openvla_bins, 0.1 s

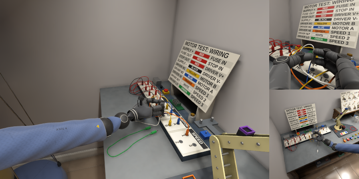R 143 72 797, 77 -27 57, 64 34 -69, 1, tips 0 -14 159, 15 7 161, -15 12 161. Base. Camera 538, 0 -88 -47

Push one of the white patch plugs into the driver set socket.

128 130 129 128 128 128 1 128 128 128 128 128 128 128 128 128 128 128 128
